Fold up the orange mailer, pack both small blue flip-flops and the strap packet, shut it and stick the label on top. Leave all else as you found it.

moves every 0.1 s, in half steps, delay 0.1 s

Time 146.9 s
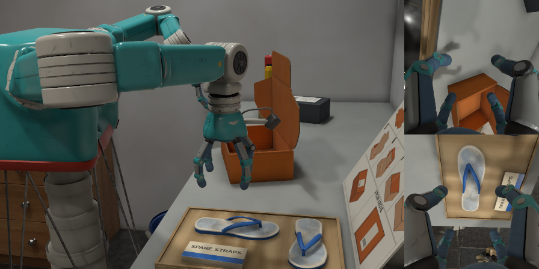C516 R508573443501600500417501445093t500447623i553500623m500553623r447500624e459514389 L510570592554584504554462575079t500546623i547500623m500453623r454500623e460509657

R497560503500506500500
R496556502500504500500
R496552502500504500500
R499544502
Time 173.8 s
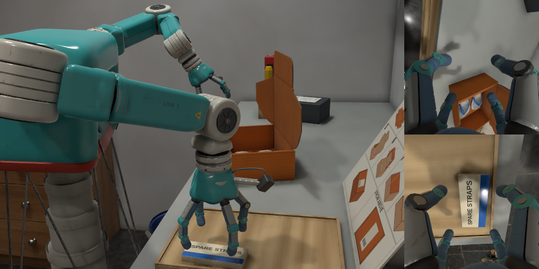C516 R502592420500600500411500455095t500446623i554500623m500554623r446500623e444515382 L510570591554584504554462575079t500546623i547500623m500453623r454500623e460508657

R499530502
R500516500
hold
hold
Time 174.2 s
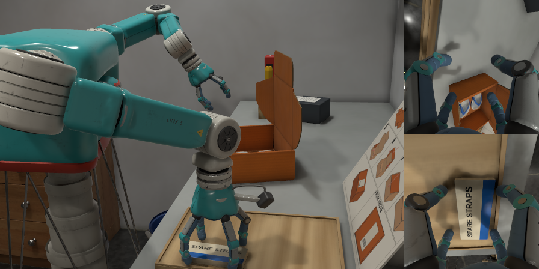C516 R502599420500600500411500455095t500446623i554500623m500554623r446500623e446518382 L510570591554584504554462575079t500546623i547500623m500453623r454500623e460508657

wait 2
R497500500t500507500i494500500m500496500r505500500
R496502502
R496502505t500505500m500495500r505500500
R498502506i494500501m500495500r505500500
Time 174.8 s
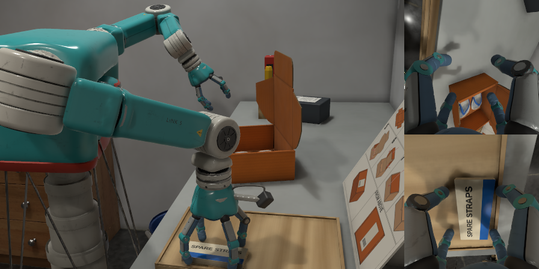C516 R502599420500600500411500455089t500450623i553500623m500553623r449500623e446518382 L510570592554584504554462575079t500546623i547500623m500453623r454500623e460508657

R499504507i494500501m500495500r505500500
R501504508t500496500m500495500r505500500
R499506507m500495500r505500500
R499506504m500495500r505500500
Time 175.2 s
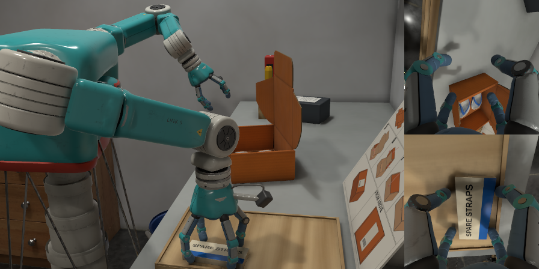C516 R502599421501600499411500455083t500451623i553500623m500548623r454500623e447519382 L510570592555584504554462575079t500546623i547500623m500453623r454500623e460508657

Rm500495500r505500500
Rt500499500m500495500r505500500
Rt500504500i495500501m500496500
Rt500512500i483500500m500486498r514500498
Rt500521497i470500496m500474493r526500493
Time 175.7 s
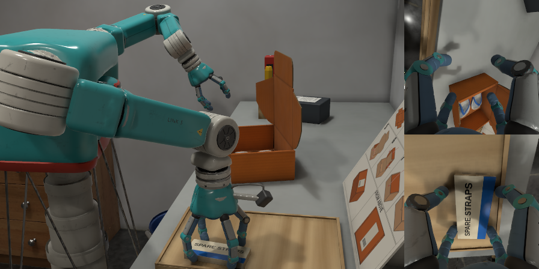C516 R502599421501600499411500455082t500448623i553500623m500544623r458500623e447519382 L510570592554584504554462575079t500546623i547500623m500453623r454500623e460508657

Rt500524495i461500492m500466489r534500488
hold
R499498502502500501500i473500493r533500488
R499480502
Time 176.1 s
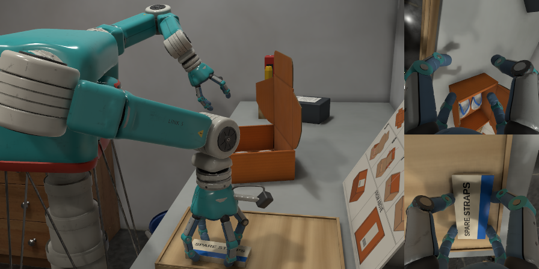C516 R502600421500600500411500455065t500461622i542500622m500540622r461500623e447519382 L510570591554584504554462575079t500546623i547500623m500453623r454500623e460508657

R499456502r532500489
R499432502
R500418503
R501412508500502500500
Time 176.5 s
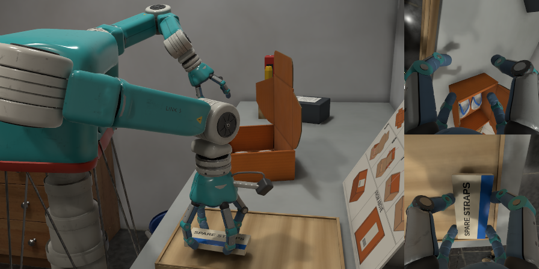C516 R502591421500600500411500455065t500461622i540500622m500540622r461500623e445515382 L510570591554584504554462575079t500546623i547500623m500453623r454500623e460508657

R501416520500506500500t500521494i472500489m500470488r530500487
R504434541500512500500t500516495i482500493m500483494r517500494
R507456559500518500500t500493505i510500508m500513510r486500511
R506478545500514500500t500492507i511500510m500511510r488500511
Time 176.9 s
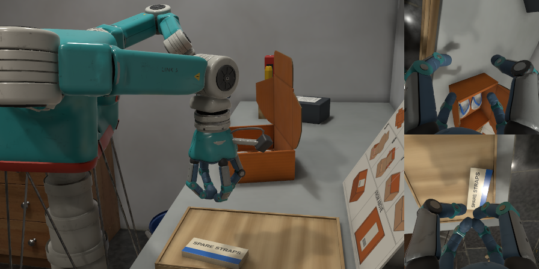C516 R503574426500600500409500459009t500484616i509500613m500507613r494500612e445511383 L510570591555584504554462575079t500546623i547500623m500453623r454500623e460508657

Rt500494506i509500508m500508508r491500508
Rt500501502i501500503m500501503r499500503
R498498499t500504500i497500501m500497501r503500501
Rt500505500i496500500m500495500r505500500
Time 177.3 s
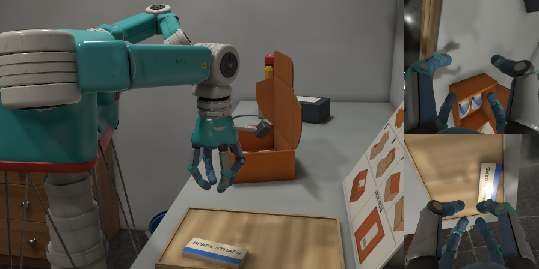C516 R503572432501600500406500465026t500477623i519500623m500517623r484500623e449512384 L510570591554584504554462575079t500546623i547500623m500453623r454500623e460508657

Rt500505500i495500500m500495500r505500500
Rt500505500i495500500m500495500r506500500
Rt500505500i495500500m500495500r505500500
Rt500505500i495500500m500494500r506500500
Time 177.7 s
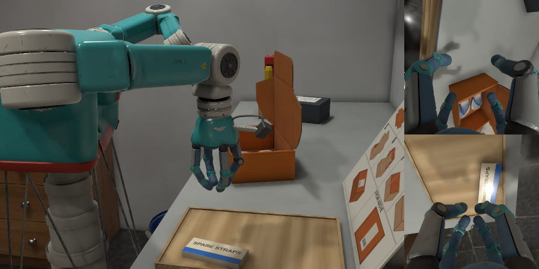C516 R504572432500600500406500465016t500483623i515500623m500512623r489500624e449512384 L510570591554584504554462575079t500546623i547500623m500453623r454500623e460508657

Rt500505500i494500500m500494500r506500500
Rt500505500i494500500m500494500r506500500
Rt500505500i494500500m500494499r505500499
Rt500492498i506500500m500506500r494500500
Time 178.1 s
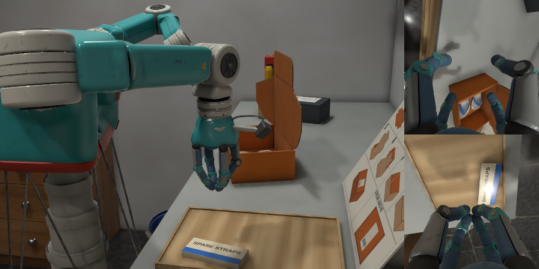C516 R504572432500600500406500465006t500489623i509500624m500508625r493500625e449512384 L510570591554584504554462575079t500546623i547500623m500453623r454500623e460508657

Rt500491499i506500500m500506500r494500500
Rt500479505m500510503
Rt500480504i509500502m500513504r494500500
Rt500479503i510500502m500513504r494500500
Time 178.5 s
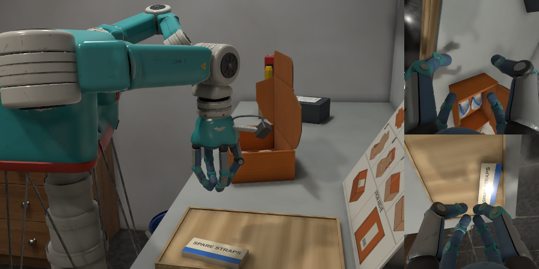C516 R504572432500600500406500465020t500480624i513500624m500513625r489500625e449512384 L510570591554584504554462575079t500546623i547500623m500453623r454500623e460508657

Rt500479501i510500502m500514503r494500500
Rt500479500i510500502m500514503r494500500
Rt500479498i510500502m500514502r494500500
Rt500483497i510500501m500513501r494500499
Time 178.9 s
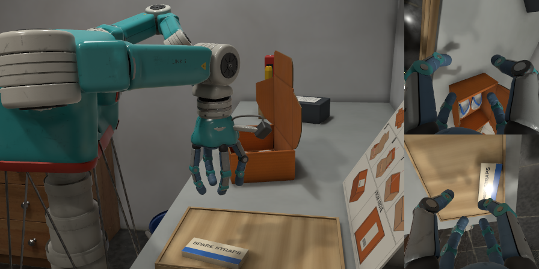C516 R504572432500600500406500465062t500453627i523500626m500529630r483500625e449512384 L510570591554584504554462575079t500546623i547500623m500453623r454500623e460508657

Rt500487497i509500500m500510499r494500499
Rt500492499i509500500m500509499r494500499
Rt500494499i509500500m500509499r494500499
Rt500495500i510500500m500511499r493500500
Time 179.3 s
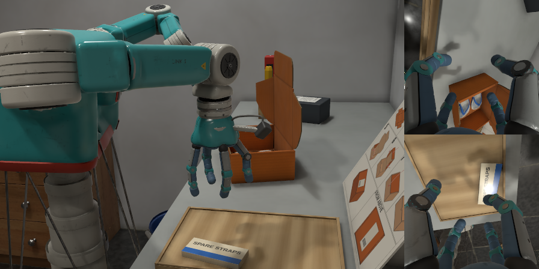C516 R504572432500600500406500465094t500435624i534500627m500542630r476500624e449512384 L510570591554584504554462575079t500546623i547500623m500453623r454500623e460508657

R498504496500510500500t500494499i509500499m500511498r492500500
R496518486500528500500t500494498i509500499m500510498r491500500
R494530479500540500500t500496499i509500499m500509498r491500500
R496532478500544500500i510500498m500510497r491500500
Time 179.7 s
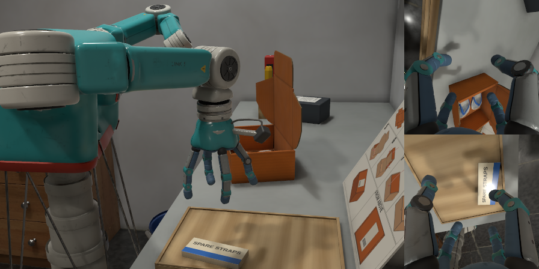C516 R503574430500600500403500474112t500428623i544500627m500553629r468500623e448512384 L510570592554584504554462575079t500546623i547500623m500453623r454500623e460508657

R496532478498546499500i509500498m500510497r491500500
R494532476498546499500i509500498m500509497r494500500
R494534476500546500500t500501500i509500498m500510497
R496534478500544500500m500507497
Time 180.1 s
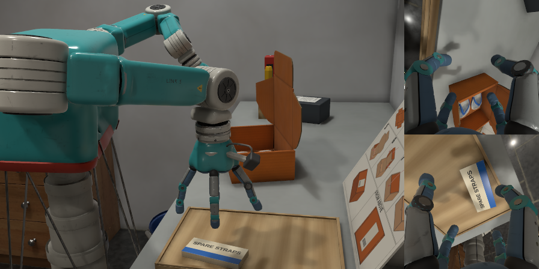C516 R502582425501600500400501508125t500425623i555500625m500564626r459500623e445513382 L510570591554584504554462575079t500546623i547500623m500453623r454500623e460508657

R497532479500540500500t500501500
R496534483500532500500t500502500
R496534489500522500500
R497534495500512500500
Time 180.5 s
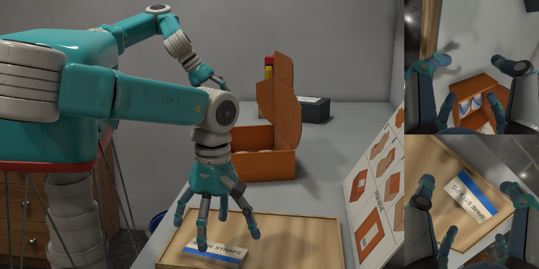C516 R502589421500600500406500535126t500427623i561500624m500570623r458500623e444515382 L510570591554584504554462575079t500546623i547500623m500453623r454500623e460508657

R498536499500506500500t500501500
R498536499
R498528499
hold
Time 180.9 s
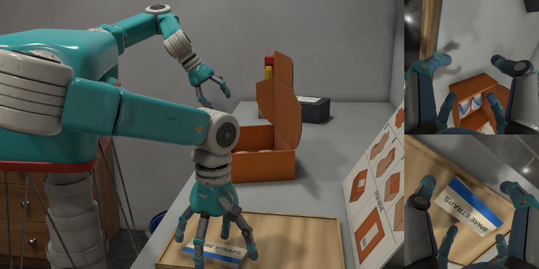C516 R502597420500600500410500544126t500429623i561500623m500571623r458500623e445519382 L510570591554584504554462575079t500546623i547500623m500453623r454500623e460508657

hold
R498500499r498500500
Rr497500500
Rt500506501m500496501r496500501
Rt500511503m500489503
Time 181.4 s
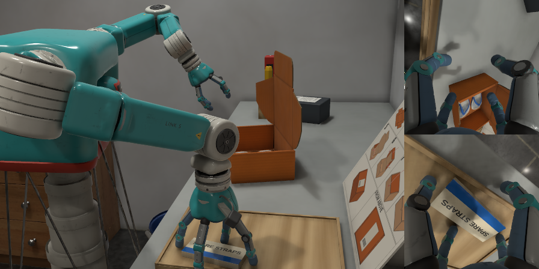C516 R502600420500600501410500543126t500429623i561500623m500571623r458500623e446519382 L510570592554584504554462575079t500546623i547500623m500453623r454500623e460508657

Rt500512503m500489503r496500501
Rt500515503m500490502r496500501
R499500502499500502500t500516502m500492501
Rt500516502m500491501r499500500
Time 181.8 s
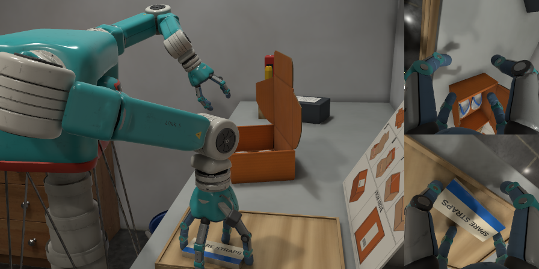C516 R502600420501600500410500543111t500438625i561500623m500562625r455500624e445519382 L510570592554584504554462575079t500546623i547500623m500453623r454500623e460508657

Rt500515501m500489501r502500499
Rt500515501m500487502r505500499
Rr504500499
Rt500514500r501500500
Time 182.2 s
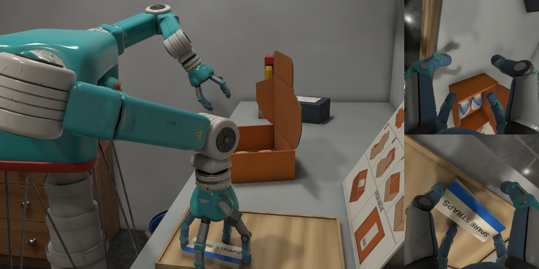C516 R502600420501600500410501544105t500443626i561500623m500561625r456500623e446519382 L510570592554584504554462575079t500546623i547500623m500453623r454500623e460508657

Rt500513500
hold
Rt500513500
R497492500t500514500
R497472500
R499446502
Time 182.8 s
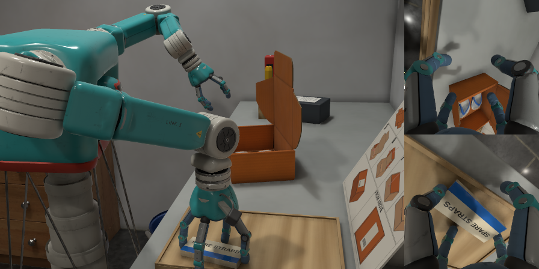C516 R502599420500600500410500544104t500445625i561500623m500563625r457500623e446519382 L510570591554584504554462575079t500546623i547500623m500453623r454500623e460508657

R499426502
R499416504
R501412511500502500500
R503420527500508500500
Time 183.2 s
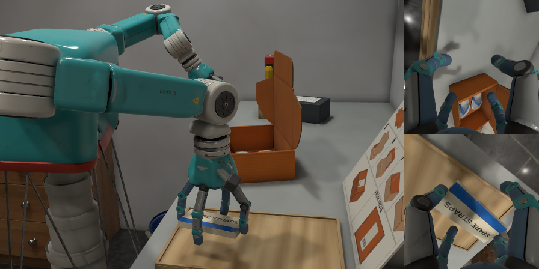C516 R502583421500600500410500544104t500446625i561500623m500563625r457500623e443514382 L510570591554584504554462575079t500546623i547500623m500453623r454500623e460508657

R506440551500512500500e528492511
R509462572500518500500e547502517
R512478587500524500500
R511488597499526502500
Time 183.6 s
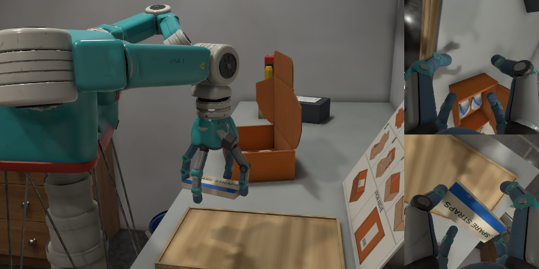C516 R503572433500600500416501554104t500446625i561500623m500563625r457500623e448511384 L510570591554584504554462575079t500546623i547500623m500453623r454500623e460508657

R511488600499526502500
R513490601500526500500
R517490599500528500500
R518492598500528500500
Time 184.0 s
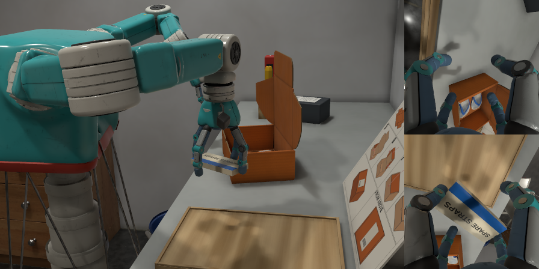C516 R506570455500600500428500570104t500446625i561500623m500563625r457500623e465516392 L510570591555584504554462575079t500546623i547500623m500453623r454500623e460508657

R519492596501528498500e571506570
R522494596501528498500e568502578
R526496595500528500500e562504581
R532498594498530499500
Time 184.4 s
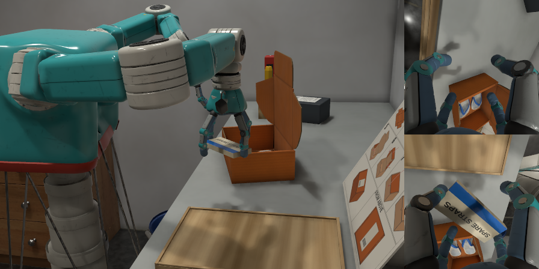C516 R511569474500600500443500582104t500446625i561500623m500563625r457500623e481518408 L510570591555584504554462575079t500546623i547500623m500453623r454500623e460508657

R536498592500530497500
R539500589501530498500
R542502589501532498500
R544502589500532497500
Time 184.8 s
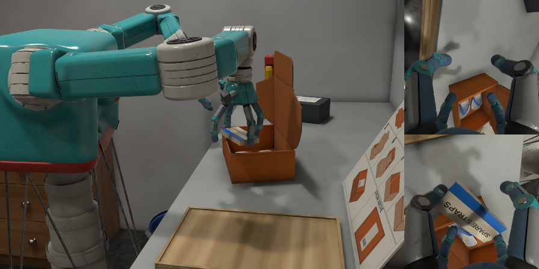C516 R520569497499600500466500594104t500446625i561500623m500563625r457500623e493520427 L510570591554584504554462575079t500546623i547500623m500453623r454500623e460508657

R547502589500530497500
R543502591501528498500
R535504591501524498500e509496603
R522506593500518497500
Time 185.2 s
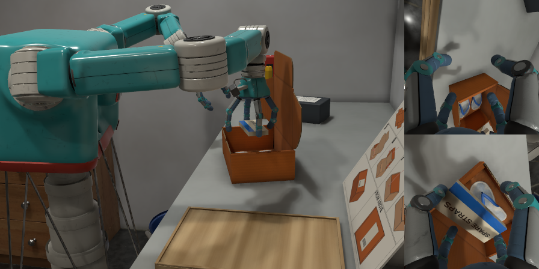C516 R529570515499600500486500599104t500446625i561500623m500563625r457500623e498521449 L510570592554584504554462575079t500546623i547500623m500453623r454500623e460508657

R508506597
R500508579
R497502540501500498500
R498498509
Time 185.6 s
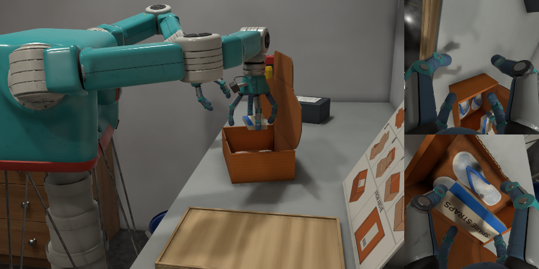C516 R531573535500600500494500600104t500446625i561500623m500563625r457500623e497521471 L510570592554584504554462575079t500546623i547500623m500453623r454500623e460508657

hold
hold
R503522500
R508546499
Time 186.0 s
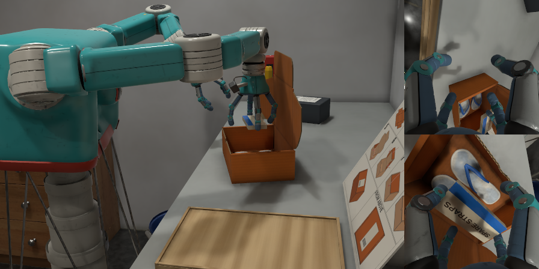C516 R531573536500600500494500600104t500446625i561500623m500563625r457500623e497521472 L510570592554584504554462575079t500546623i547500623m500453623r454500623e460508657

R506556500
R500552500
R498550499
R498546499
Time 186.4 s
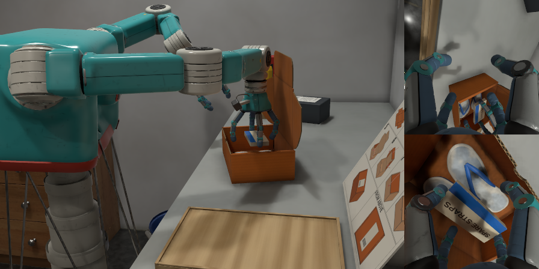C516 R533586536500600500494500600104t500446625i561500623m500563625r457500623e497528473 L510570591554584504554462575079t500546623i547500623m500453623r454500623e460508657

R497538500
R497526500
R498512499
R500502500
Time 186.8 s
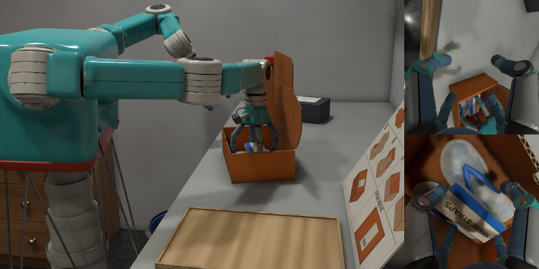C516 R532594536500600500494500600104t500446625i561500623m500563625r457500623e496533473 L510570592554584504554462575079t500546623i547500623m500453623r454500623e460508657

hold
hold
R498504499
R498510499e502500504
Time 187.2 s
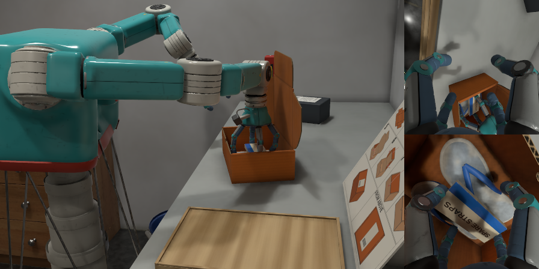C516 R533594536500600500494500600104t500446625i561500623m500563625r457500623e496533473 L510570592554584504554462575079t500546623i547500623m500453623r454500623e460508657

R497508500
hold
hold
hold
Rt500495500m500500501
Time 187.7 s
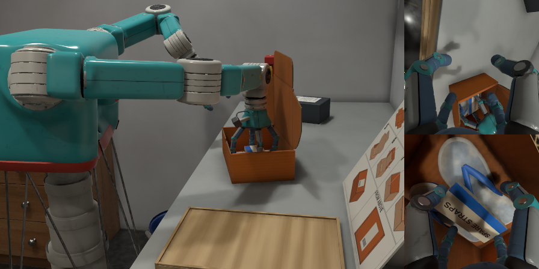C516 R532596536500600500494500600104t500446625i561500623m500564625r457500623e496533473 L510570591554584504554462575079t500546623i547500623m500453623r454500623e460508657

Rm500497502
R500498500t500495500m500495503
Rt500496500
Rm500497502
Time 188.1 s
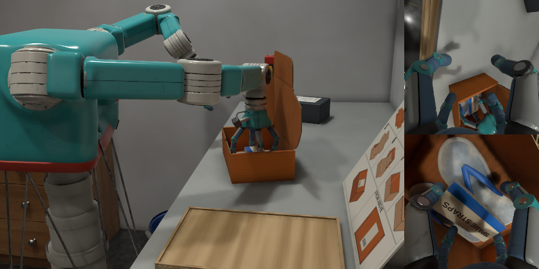C516 R532596536500600500494500600109t500441625i561500623m500563626r457500623e496533474 L510570591554584504554462575079t500546623i547500623m500453623r454500623e460508657

Rt500498501m500503500
Rt500497500m500509497
Rt500495500m500513495
Rt500492498
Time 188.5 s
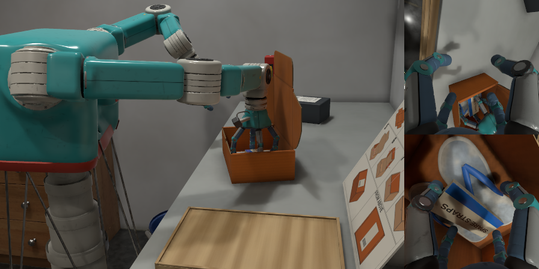C516 R533596536500600500494500600114t500437626i561500623m500565627r457500623e496533474 L510570591554584504554462575079t500546623i547500623m500453623r454500623e460508657

Rt500495498
hold
Rt500500499m500501499
R498494499t500501500
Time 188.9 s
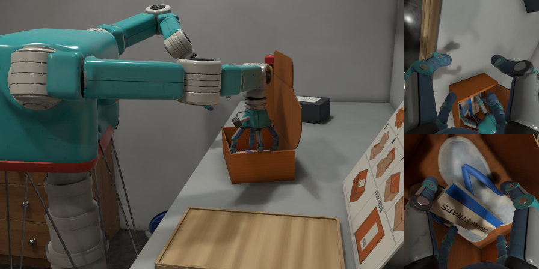C516 R533596536500600500494500600126t500431624i561500623m500575623r457500623e496533474 L510570591554584504554462575079t500546623i547500623m500453623r454500623e460508657

R498476499t500501500
R497454500
R494440500
R489434501
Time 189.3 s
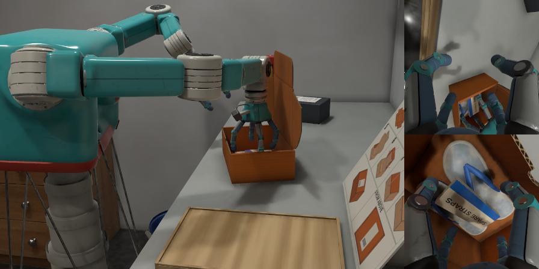C516 R532590536500600500494500600126t500432624i561500623m500575622r457500623e496531473 L510570591554584504554462575079t500546623i547500623m500453623r454500623e460508657

R487430499
R484432500
R489456501
hold
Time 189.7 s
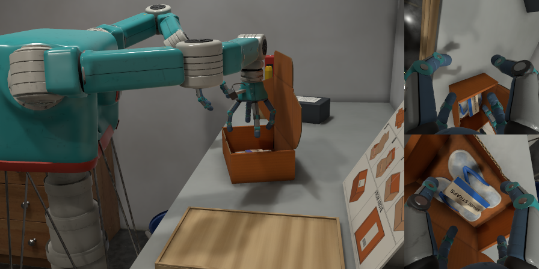C516 R530576536500600500494500600126t500432624i561500623m500575622r457500623e497524471 L510570591554584504554462575079t500546623i547500623m500453623r454500623e460508657

hold
hold
hold
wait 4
R495472485495484490500t500511500i493500500m500489501r496500500 L516502463t500492500i491500500m500508500r509500500
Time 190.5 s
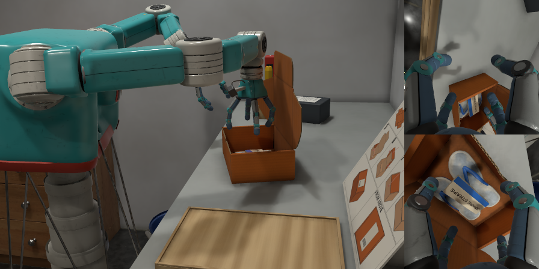C516 R530575536500600500494500600126t500432624i561500623m500575622r457500623e497523471 L510570591554584504554462575079t500546623i547500623m500453623r454500623e460508657

R494446471493466481500t500515500i489500500m500486501e504456461 L533508428500502497500t500488500i488500500m500512500r512500500
R496436462493458478500t500514499i489500500m500487501 L541508414501502496500t500488500i488500500m500512500r512500500
R493436465491458477500t500509499i491500500m500489500 L540510418t500488500i488500500m500512500r512500500
R494436468491458477500t500506500i496500500m500489500 L539512422500502497500t500494500i489500500m500511500r510500500
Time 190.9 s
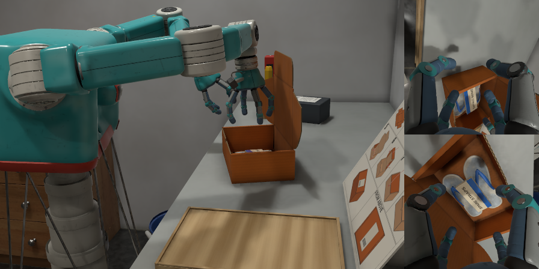C516 R530566530512599497474506596103t500445624i552500623m500562623r454500623e498516464 L516572579556583504554461575060t500536624i537500623m500463623r463500623e473511646

R495438466491460477500t500505500i497500500m500489500 L538516429t500494500i495500500m500505500r505500500
R495436466491460477500t500499500i499500500m500500499r501500500 L534530452i495500500m500505500r504500500
R496436468491460477500t500502500i488500499m500492500r510500499 L527544478500500500500t500493498i494500498m500507498r507500498
R498432475491464474500t500499500i499500500m500497500r499500500 L521552494499500502500t500499500i498500500m500502500r502500500
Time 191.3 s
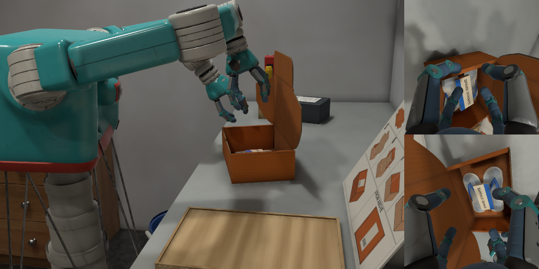C516 R529553523532595498447519583087t500451623i548500623m500552623r453500623e497507453 L525577564556583503554460574043t500528624i529500623m500471623r471500623e484516632

R500430484494472471500t500503500m500495500r498500500 L521554500
R507420501496482465500t500506500i495500500m500492500r504500500 L523554501500500503500e506530490
R515416513499490459500t500502500i502500500m500498500r498500500 L520552501e506524490
R527424521499494459500 L510530501e504514493
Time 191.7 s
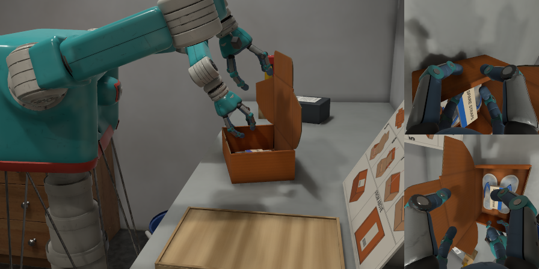C516 R531537520553585502438537569081t500453623i545500623m500547623r455500623e494498447 L530589564555584504555461574039t500527623i527500623m500474623r474500623e486524630

R543442521500498463500 Le500508500
R568472517502500473500
R581500510502500483500
R556508503
